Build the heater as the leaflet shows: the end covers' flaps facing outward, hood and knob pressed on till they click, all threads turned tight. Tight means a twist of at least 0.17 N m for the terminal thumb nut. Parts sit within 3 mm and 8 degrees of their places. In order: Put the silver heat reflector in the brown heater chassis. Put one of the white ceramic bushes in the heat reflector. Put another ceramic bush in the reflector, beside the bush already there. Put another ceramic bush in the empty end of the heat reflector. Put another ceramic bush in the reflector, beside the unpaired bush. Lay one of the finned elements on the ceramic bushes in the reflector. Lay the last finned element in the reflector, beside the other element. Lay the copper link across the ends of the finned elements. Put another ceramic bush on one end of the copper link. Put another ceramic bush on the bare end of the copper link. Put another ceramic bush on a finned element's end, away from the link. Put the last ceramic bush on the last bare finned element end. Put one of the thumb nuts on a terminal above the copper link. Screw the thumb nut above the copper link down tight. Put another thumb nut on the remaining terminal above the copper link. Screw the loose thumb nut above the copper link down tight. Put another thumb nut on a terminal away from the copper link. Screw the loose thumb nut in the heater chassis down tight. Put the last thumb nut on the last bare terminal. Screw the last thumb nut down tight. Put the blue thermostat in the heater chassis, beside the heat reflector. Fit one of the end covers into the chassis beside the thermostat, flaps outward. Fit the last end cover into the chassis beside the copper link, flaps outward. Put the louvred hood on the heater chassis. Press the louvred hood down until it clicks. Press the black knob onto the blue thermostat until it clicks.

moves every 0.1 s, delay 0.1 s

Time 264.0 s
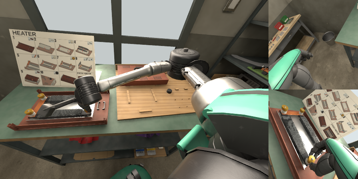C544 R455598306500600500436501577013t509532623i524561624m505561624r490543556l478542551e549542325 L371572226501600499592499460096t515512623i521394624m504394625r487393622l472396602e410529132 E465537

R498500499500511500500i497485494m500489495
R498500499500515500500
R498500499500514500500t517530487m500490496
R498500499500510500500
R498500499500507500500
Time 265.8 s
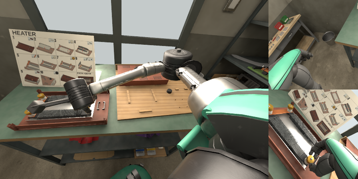C544 R456597306500600500456500590017t510530623i525564625m506561624r490543556l478542551e543543324 L371571226501600499592499460096t515512623i521394624m504394625r487393622l472396602e410529132 E465537

Rt505493501i499504501m500508501r500499504l501498505
Rt503496501i499501500m500505501r500498507l501497505
R500499500t501499501l501498506
R500491500t500501500r500499505
R504483502t500502500l500500504
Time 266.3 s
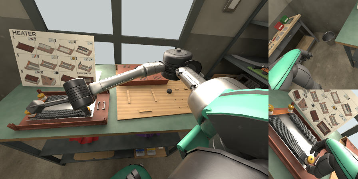C544 R456597306500600500456500590032t515523624i524569625m506570625r490540563l479539556e543543324 L371572226501600499592499460096t515512623i521394624m504394625r487393622l472396602e410529132 E465537

R520481510500502500500m500499500r500500502l500500502
R539485520500504500500
R553491526500508500500
R560497529500512500500
R561500529500515499500
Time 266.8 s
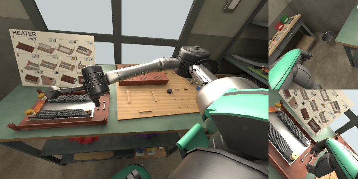C544 R470590313500600500461500592030t515524624i524569625m506569625r490540566l479539559e559539324 L371572226501600499592499460096t515512623i521394624m504394625r487393622l472396602e410529132 E465537

R561500528500518499500
R561500527500521499500
R563500526499524499500
R564500524499528499500
R564500522500530499500
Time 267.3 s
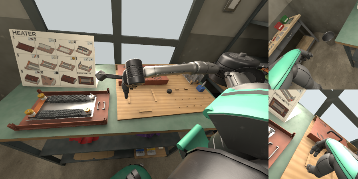C544 R502590328500600499495501600030t515524624i524569625m506569625r490540566l479539559e589538312 L371572226501600499592499460096t515512623i521394624m504394625r487393622l472396602e410529132 E465537

R564500521500532499500
R565500519500534499500
R566500517500535499500
R566500514500536499500
R567500511500537499500e519498474
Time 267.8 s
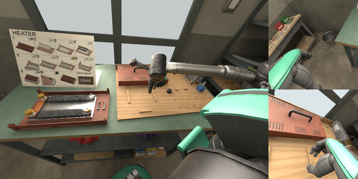C544 R536590339500600499551501586030t515524624i524569625m506569625r490540566l479539559e606535296 L371572226501600499592499460096t515512623i521394624m504394625r487393622l472396602e410529132 E465537

R567500508500537499500e516500474
R568500506500536499500e515500473
R568500504500535499500
R568500501500534499500
R567500498500532499500e509491476
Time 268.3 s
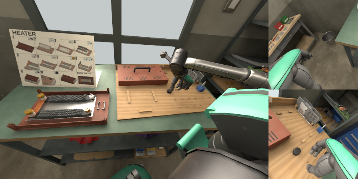C544 R567590342500600499590501543030t515524624i524569625m506569625r490540566l479539559e615534281 L371571226501600499592499460096t515512623i521394624m504394625r487393622l472396602e410529132 E465537

R567500496500529499500e507481477
R568500494500526499500e504473479
R567499493500524499500e503475480
R567499492500522499500
R566502491500518499500
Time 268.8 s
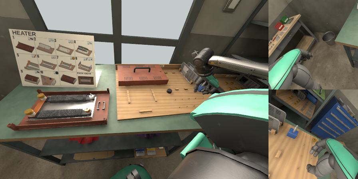C544 R607590340500600499599500487030t515524624i524569625m506569625r490540566l479539559e618525269 L371571226501600499592499460096t515512623i521394624m504394625r487393622l472396602e410529132 E465537

R564507489500513500500
R554517490500508500500
R541523492500505499500e501503496
R522518496
hold
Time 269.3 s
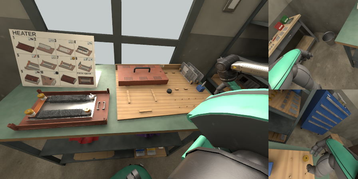C544 R637596336500600499594500465030t515524624i524569625m506569625r490540566l479539559e619522264 L371571226501600499592499460096t515512623i521394624m504394625r487393622l472396602e410529132 E465537

hold
hold
hold
hold
hold
R500501501
